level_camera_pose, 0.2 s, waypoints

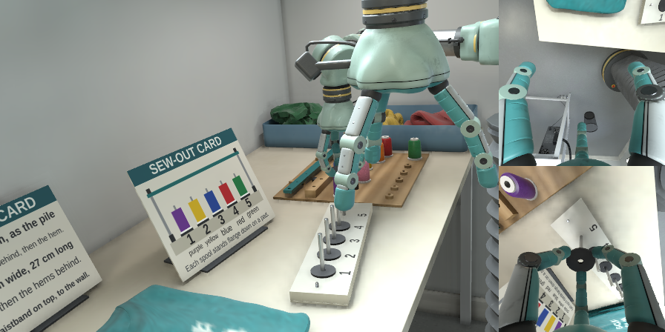R 163 368 1125, 0 100 0, 9 0 -100, 39, tips 0 -28 146, 22 13 146, -26 14 146. L 135 185 524, 0 100 0, -13 0 99, 142, tips 0 82 147, 71 -41 147, -71 -41 147. Camera 506, -3 29 96, 99 11 0
R541592531500600500509500400039t500500500i500500500m500500500 L534546381500600500487500599142t500500500i500500500m500500500

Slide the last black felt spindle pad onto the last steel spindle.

R541598531500600500508500400025t500504498i494497498m507497498
